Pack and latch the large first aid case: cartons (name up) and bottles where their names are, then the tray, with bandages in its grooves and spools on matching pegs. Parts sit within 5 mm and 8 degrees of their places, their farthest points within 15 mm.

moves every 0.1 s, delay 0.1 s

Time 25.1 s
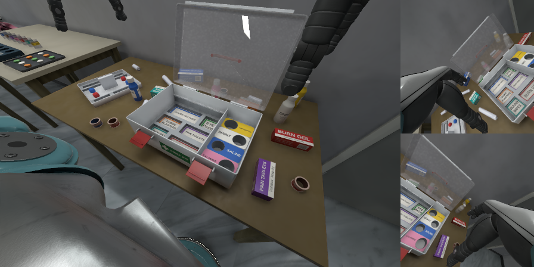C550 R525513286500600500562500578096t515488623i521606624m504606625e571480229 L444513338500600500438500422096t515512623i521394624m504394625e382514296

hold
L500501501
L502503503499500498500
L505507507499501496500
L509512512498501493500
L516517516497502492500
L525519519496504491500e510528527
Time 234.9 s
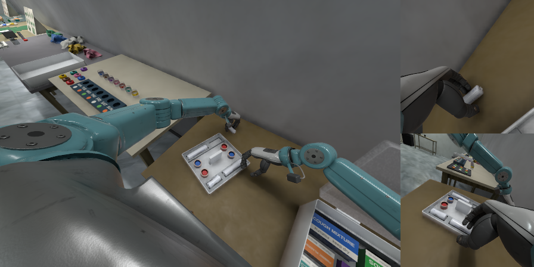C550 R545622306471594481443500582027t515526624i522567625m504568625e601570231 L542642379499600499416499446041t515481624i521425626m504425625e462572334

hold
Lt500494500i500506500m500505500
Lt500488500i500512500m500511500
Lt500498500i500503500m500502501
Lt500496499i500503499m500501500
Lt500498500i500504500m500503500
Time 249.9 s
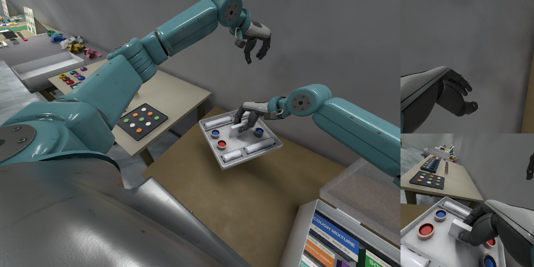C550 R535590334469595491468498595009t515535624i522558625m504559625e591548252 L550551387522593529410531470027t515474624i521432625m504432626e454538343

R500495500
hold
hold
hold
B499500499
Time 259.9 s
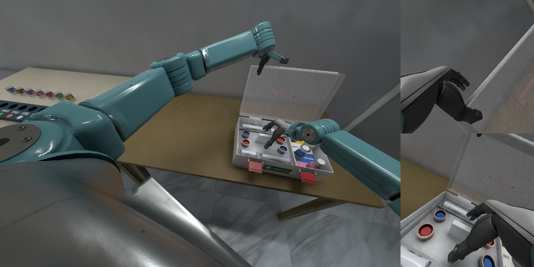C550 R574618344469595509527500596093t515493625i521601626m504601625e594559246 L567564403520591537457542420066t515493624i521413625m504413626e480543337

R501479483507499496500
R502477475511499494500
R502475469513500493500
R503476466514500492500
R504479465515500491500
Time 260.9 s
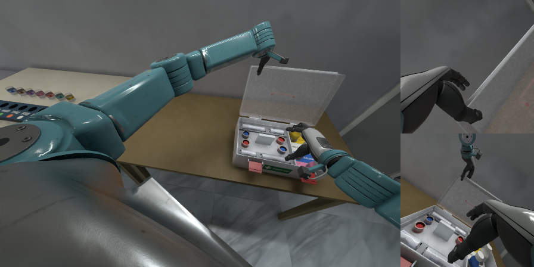C550 R578597319492588547523456587093t515493625i521601626m504601625e614563209 L567564403520591537457542420066t515493624i521413625m504413626e480543337

R509504465516502492500
R508509464516502492500
R507514465516503492500e485522454
R507519465516504492500e482520457
R506522465516504492500e480519461
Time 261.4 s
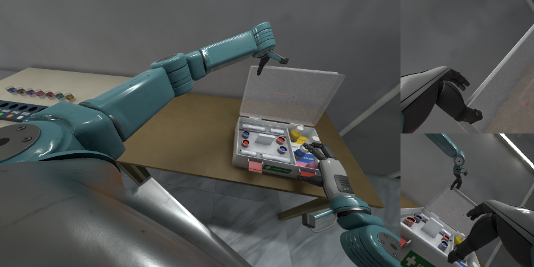C550 R583598301506570571518430569093t515493625i521601626m504601625e609575184 L567564403520591537457542420066t515493624i521413625m504413626e480543337

R503525465515503493500e480516467
R501526466515503494500e483512476
R499523471513502495500
R497518479509501496500
R498510489505501498500
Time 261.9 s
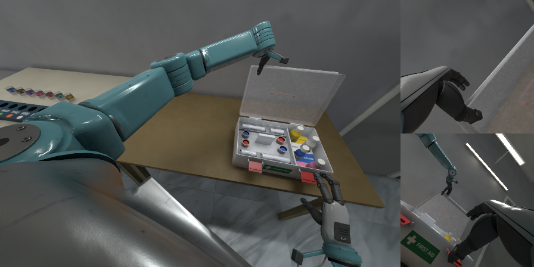C550 R585609282519545587511411544093t515493625i521601626m504601625e600582168 L567564403520591537457542420066t515493624i521413625m504413626e480543337

hold
R500501500
hold
hold
hold
L499510494
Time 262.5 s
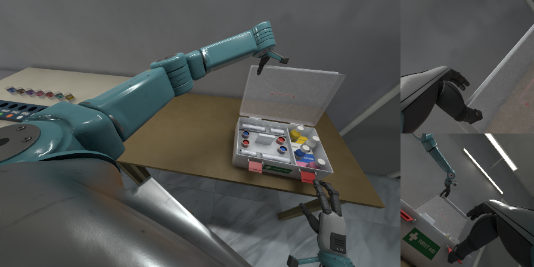C550 R585612279520541589509409540093t515493625i521601626m504601625e599583167 L567564403520591537457542420066t515493624i521413625m504413626e480543337

L498519488
L496519483e487511504
L494511479501499499500e485507505
L493500469502500499500
L491492459502500499500i500505500
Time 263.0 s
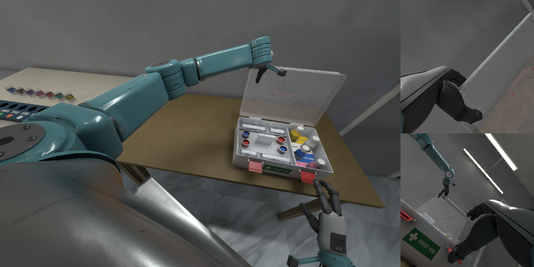C550 R585612279520541589509409540093t515493625i521601626m504601625e599583167 L565570395521590539458544421068t515493624i521407625m504413626e475547339

L489491452502500499500i500508501
L489494450503500499500i500509501
L491494449504500499500i500506501
L494497448504500498500e500504499
L497503448506500497500i500501500e503506498
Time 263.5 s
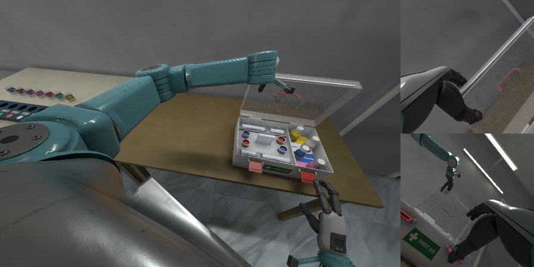C550 R585612279520541589509409540093t515493625i521601626m504601625e599583167 L560565369524586545459551424065t515493624i521415626m504413626e467551340

L499510449508500496500i500498500
L496519451509500496500i500497500
L493525454509500496500
L490530458508500496500e507523491
L491534460508500496500e508523489
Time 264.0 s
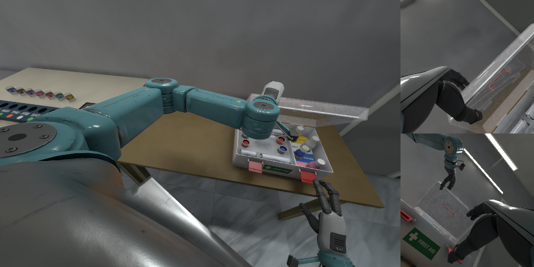C550 R585612279520541589509409540093t515493625i521601626m504601625e599583167 L558574344531576557464565433066t515493624i521413626m504413626e470559337

L492538465507500496500e508526487
L493540470506500497500e507527486
L494538477505500498500e503527485
L495534482504500498500e498530483
L496529487e494529483
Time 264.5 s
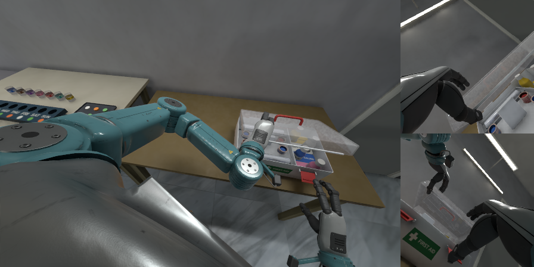C550 R585612279520541589510409540093t515493625i521601626m504601625e599583167 L554591330535567565468574441066t515494624i521413626m504413626e473572331

L498525492502500499500
L499522494
L498521494502500499500
L498519494
L498517493501500499500
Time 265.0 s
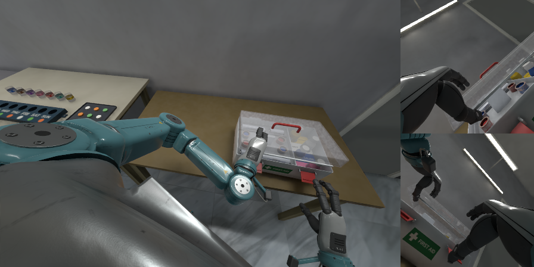C550 R585612279520541589509409540093t515493625i521601626m504601625e599583167 L553606325537563568470577444066t515494624i521413626m504413626e471583324

L499516494501500499500
L499515495501500500500
L499512495501500500500
L498510493e503503496
L496502487499500500500
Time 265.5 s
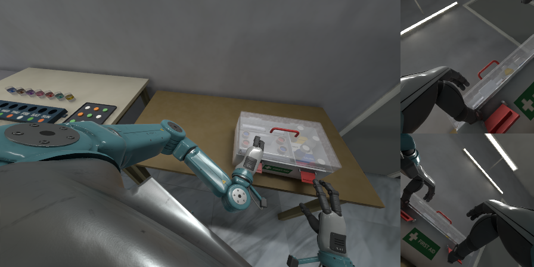C550 R585612279520541589509409540093t515493625i521601626m504601625e599583167 L552613321537562569471579446066t515494624i521413626m504413626e471588320

L495492484497499501500
L494477489493498504500
L494464501490498506500e502487512
L497457516486497507500e501480518
R499499501 L502458527484496508500e501477518
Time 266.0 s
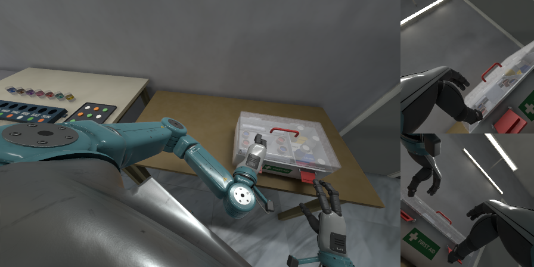C550 R585612279520541589509409540093t515493625i521601626m504601625e599583167 L549603318532572562468570436066t515494624i521413626m504413626e473586321

R494493505 L510463532483496508500e505477515
R486488512 L518469534483497508500e511478511
R475485520 L527477532483497508500e519480505
R467486525 L534485529482496507500e527481499
R460493528 L541494521482496507500
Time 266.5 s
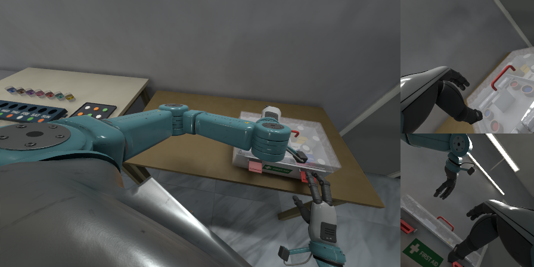C550 R577607285520541589510409540093t515493625i521601626m504601625e597586170 L557587333516591538464541416066t515494624i521413626m504413626e477574328

R458504529500500499500 L546502515483497507500
R461518528 L549512506483497506500
R468527525 L547520499483496506500e543480475
R478528519 L537525494486497505500e533479480
R487524512 L525525494491498503500e521482487
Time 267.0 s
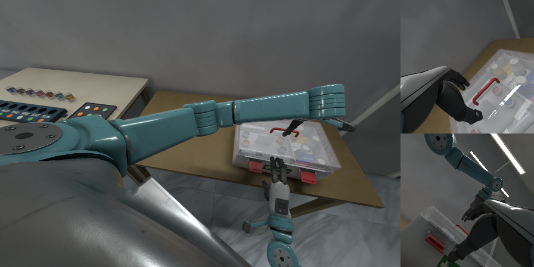C550 R558614300521540589509409539093t515493625i521601626m504601625e584601185 L581592337502600507467507406066t515494624i521413626m504413626e498565319

R494515506 L512518497495499501500e510490495
R498507503 L505508499e503495499
L501503500e500498501
hold
hold
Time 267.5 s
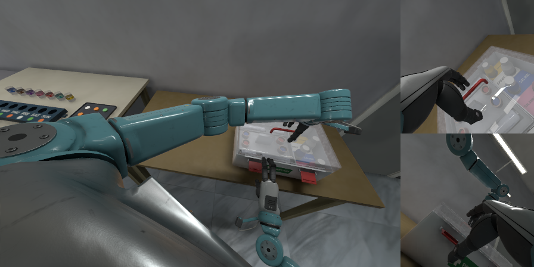C550 R556619302521540589509409540093t515493625i521601626m504601625e580604190 L585598335500600500469500405066t515494624i521413626m504413626e504559316

hold
L500500500
hold
hold
L500500501
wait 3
R502500512 L500510499t500506500i500494500m501494500e499501500
R505500524500501501500 L500519498t500511500i500489500m501489500e498501501
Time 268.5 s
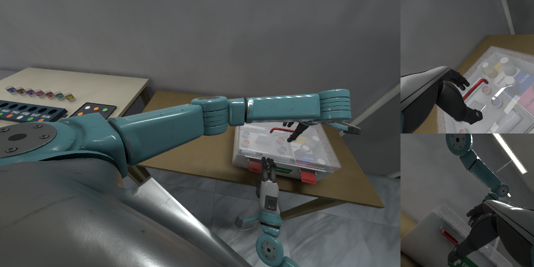C550 R556619302521541589509409540093t515493625i521601626m504601625e580604190 L585598335500600500468500405066t515494624i521413626m504413626e504559316

R505496525 L499520498t500513500i500490500m500487500e498501502
R504491518 L498516497i500492500e498500503
R503484509497500501500 L498511494500499499500e498499503
R502480505493500502500t500501500 L498508493e499499502
R503479507491500502500t500503501 L499507496e499499501
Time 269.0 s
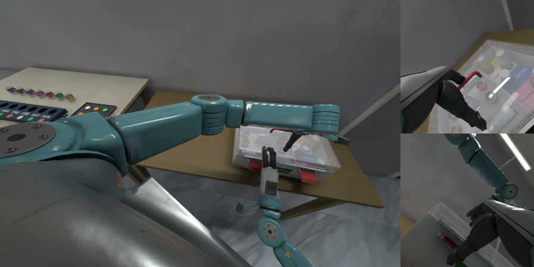C550 R558615312521544587511410543096t515490624i521601626m504601625e579604197 L585607333501600501469501405095t515508624i521399626m504398626e503559317

R502481511490500502500 L499509498m500502500
R502485512492500502500 L499509499t500497501i500501500m500501500
R503490512494500501500 Lt501493502i500504501m500503501
R503494511496500501500 Lt501491502i500505501
R503496511
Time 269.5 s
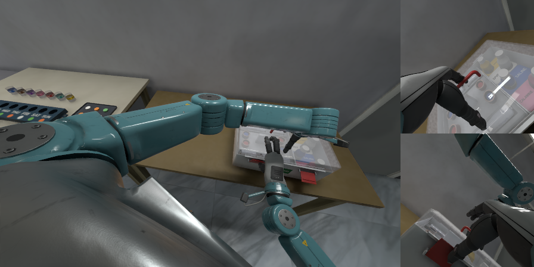C550 R559608317519557580513418555094t515492624i521601626m504601625e582603201 L585608333501600502469502405094t515507625i521399626m504396624e503559317

R503499511
R503501511 L500509500t500493501
R504501511e503498509 Lt500494501i500502501
R505502512 Lt501495501i500501501
R505504514t501507502 Lt501496501
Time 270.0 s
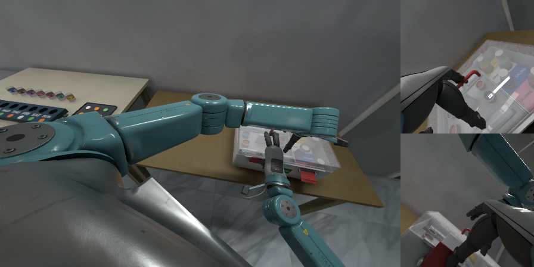C550 R560606322519558579514419556096t514485622i521601626m504601625e583602206 L585607333501600501470502405095t514506625i521398626m503396625e504559318

R505505515t501511503
Rt502514504 Lt501494501i500505501m501504501
R506506508t503518505 Lt501493502
R504505500t504520506 Lt501492502i500506502
R502503492t504522506
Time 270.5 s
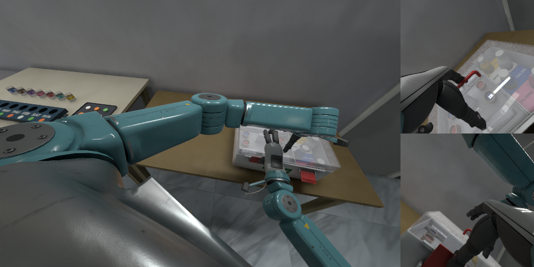C550 R560606324518561578514420559096t513482621i521601626m504601625e584601209 L585607334502600502470502405095t514507624i521398625m504397625e504559318

R499501486t504520505 Lt501490502i500506501m500504501
R498498482504500499500t503516504 L499509499t501488502i500506501m500505501
R496498476 Lt501489502
R499502471t499496499e505499473 Lt501491502i500502501m501504501
R511506470503500499500t498489498e510495469 Lt501494501i500501500
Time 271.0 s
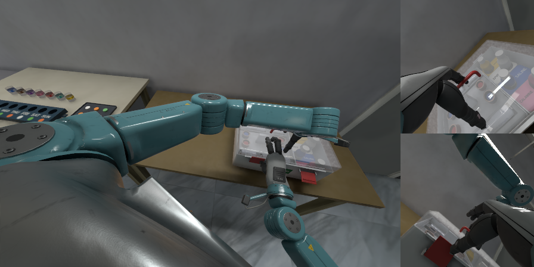C550 R558606313519558579514418556081t517505627i521601626m504601625e583602199 L585607333501600501469502405092t515506625i521402626m504396625e503559317

R526510473504500499500t498489498e513491466 Lt501496501i500501500m501503501
R539514478505500499500t499493498e514488467 Lt500494501m500503501
R546516482506500499500e514486472
R549517483506500499500e515484478
R549517483506500499500e516484484 Lt501494502
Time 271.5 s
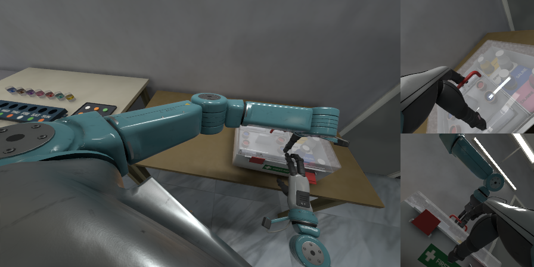C550 R573611301520551584512414550093t515493624i521601626m504601625e590597183 L585607333502600502470502405094t515508624i521399626m504398625e503559317

R548516485507500499500e515485491 Lt501495501
R545515489506500499500 Li500502500
R536511502504500499500 Lt501494502
R526506515503500500500
R514499520 Lt501495501
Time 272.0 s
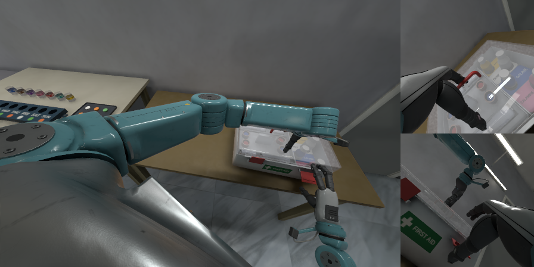C550 R598619296521541589509409540094t515492624i521601626m504601625e597590180 L585607333502600502470502405094t515508624i521399626m504398625e503559317

R507493517 Lt501494502
R504486510496501501500 Lt501492502i500503501
R502480506493501501500 Lt501493502
R502478508491501502500t499504501
R503481511490500502500 Lt501491502i500505501m500504501
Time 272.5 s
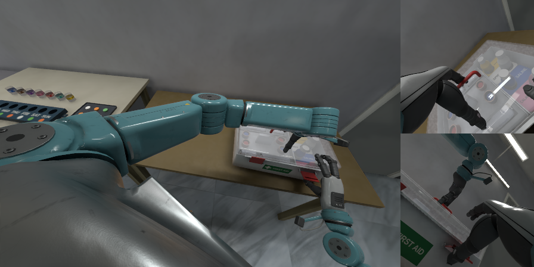C550 R601613303521547586511412545095t516491624i521601626m504601625e598590183 L585607333502600502470502405094t515507625i521399626m504397625e503559318

R502486512492499502500 Lt501488502i500507501m500505501
R502490512494499501500t500500501
R502494512496500501500 Lt501490502i500504501
R503496511 Lt501493501i500501501m501504501
R503499511 Lt500495501i500500501
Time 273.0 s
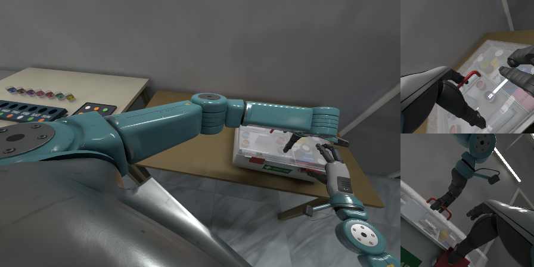C550 R602607308519557580513418555095t515491624i521601626m504601625e601587186 L585607333501600501469502405091t515505625i521402626m503396625e503559317

R503501511 Lt500496501m501503501
R503501511 Lt500497501i500502501
R504502512500500500500t501505502 Lt501495501i500503501
R504503514t503507503 Lt501492501i500505501m500504501
R504504514t503511503 Lt501490502i500507502m500506501
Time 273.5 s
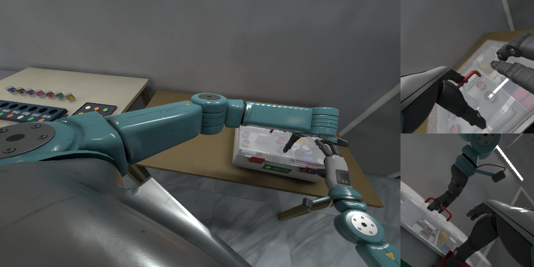C550 R603606312519558579514419557096t515484621i521601626m504601625e602587190 L585607333501600501470502405094t515506625i521398626m504396625e504559318

R503505512t501515504 Lm500506501
R502505509t501519504 Lt500493501i500505501m500505501
R500503501t501520504 Lt500495501i499505501m500504501
R499501494t500519504 Lt500493501i499506502
R497497489t500516503 Lt500494501
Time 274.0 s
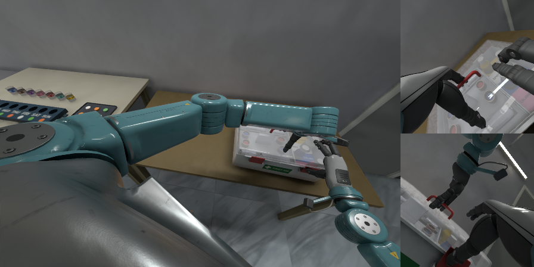C550 R603607312518561577514421560096t516489623i521601626m504601625e603585191 L585607334501600501470502405093t515505625i521398625m504398625e504559318

R496495486t500513503e497501485 Lt501495501i500503501
R497497489t499509502 Lt501496501i500502500m501501501
Rt499497500 Lt501497501i500501500
Rt499490499 Lt500498500
Rt500490498 Li500501500
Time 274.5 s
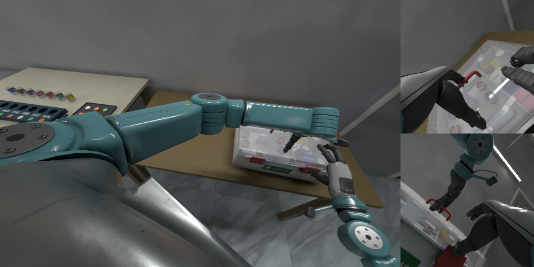C550 R602606307519558579514418556085t515501626i521601626m504601625e602586185 L585607333502600502470502405093t515507624i521399626m504399625e503559317

hold
Rt500497499
Lm500500501
R501502501t500499500 Lt501498501
Lm500499501
R501501500
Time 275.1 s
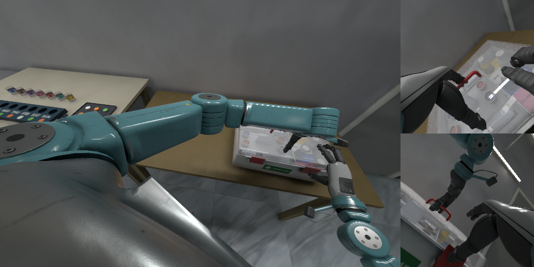C550 R602606307519557580514418556094t515492624i521601626m504601625e602586185 L585607333502600502470502405094t515508624i521399626m504399625e503559317

Li501500500
R501501500
R500501497 L500504499t500497500i500501500e501497501
R499500490 L501496503t500496501m500500501e501488504
R500494487498500500500 L501486505i500502500e502480506
R503485489495500501500 L501474504i500499500e501475506
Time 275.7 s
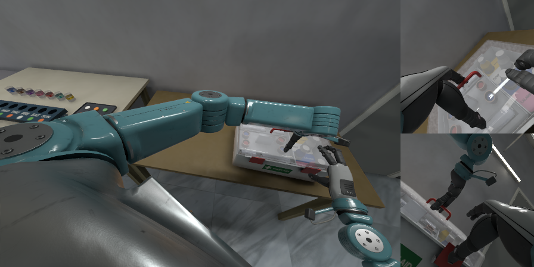C550 R601606304519558580514418556094t515492624i521601626m504601625e602585182 L585607333501600501469501405091t515506625i521401626m504399626e503556318

R506475493491500502500 L499471504t500503499i500495498m500500499e499478506
R507470494486500503500 L495474506e496484508
R505468493484500504500 L488475509
R500468492484500504500 L478472514
R497471493486500504500 L469471518
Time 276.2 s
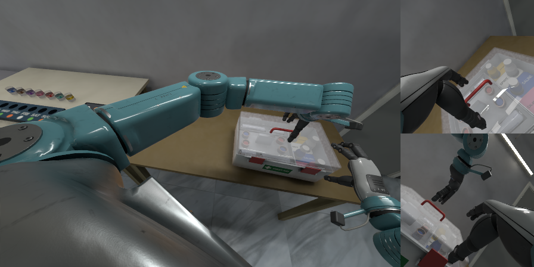C550 R604594300517572568517430570094t515492624i521601626m504601625e612567181 L583593337501600500469500405091t515507624i521403627m504399625e501546322

R496477495490500503500 L463473521
R497485497494500502500 L463474520
L468472518e470485518
R500499500500500500500 L476473514
L485478509
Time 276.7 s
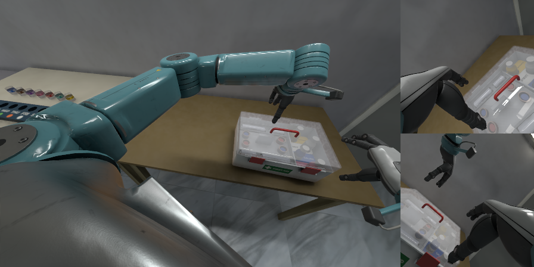C550 R602584297513582555520443580094t515492624i521601626m504601625e617555182 L565578346501600500469501405092t515507624i521403627m504399625e485540335

L492486505
hold
R500500500
hold
hold
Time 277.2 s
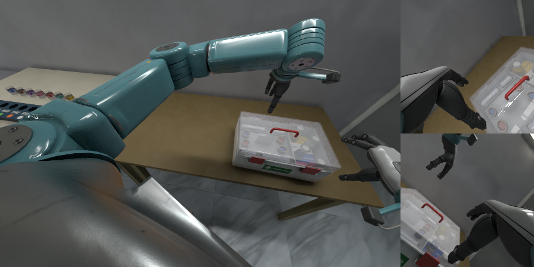C550 R602584297514582556519442579094t515492624i521601626m504601625e617555182 L561571349501600500469500405092t515507624i521403627m504399625e481537337

L500500500
hold
R500500500
hold
hold
